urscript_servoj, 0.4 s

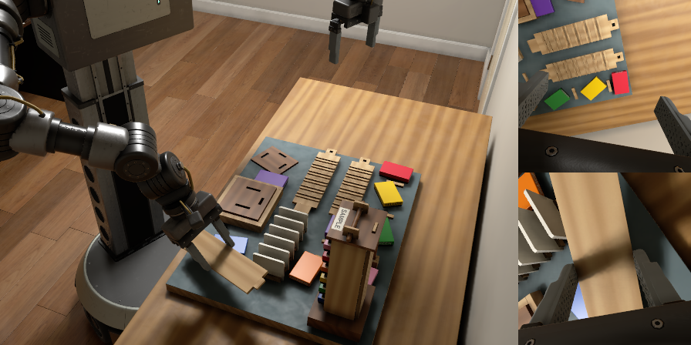R joints 81 29 -103 89 -44 -20 -39, 634 -146 909, 41 27 -87, 9 -96 -25, 58. L joints 129 32 -129 94 -72 32 146, 550 313 1177, 0 0 -100, 0 100 0, 110. Torso joints 813. Base. Camera 1267 -574 1756, -58 50 -64, 65 76 0
servoj([1.4067, 0.5052, -1.8045, 1.5534, -0.7743, -0.3449, -0.6798]) # right
rq_move(121) # right
servoj([2.2586, 0.5543, -2.2445, 1.6456, -1.2605, 0.5501, 2.5509]) # left
rq_move(0) # left
set_torso([0.813])
set_base([0.000, 0.000, 0.0000])

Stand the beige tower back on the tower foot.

servoj([1.2632, 0.6133, -1.6553, 1.7423, -0.5713, -0.5472, -0.3554]) # right
rq_move(143) # right
set_base([0.000, 0.000, -0.0005])
